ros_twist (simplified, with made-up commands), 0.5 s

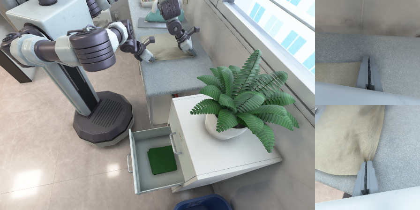R 457 156 406, 37 56 -74, 83 -56 0, 2. L 677 282 406, 65 19 -74, 28 -96 0, 3. Camera 694 -490 962, -17 53 -83, 94 34 2

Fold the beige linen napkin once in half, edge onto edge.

right_twist: {linear: {x: 0.004, y: 0.001, z: 0.034}, angular: {x: 0.00, y: -0.01, z: 0.01}}
right_gripper: {position: 0.000}
left_twist: {linear: {x: 0.001, y: 0.000, z: 0.034}, angular: {x: 0.00, y: 0.00, z: 0.00}}
left_gripper: {position: 0.006}
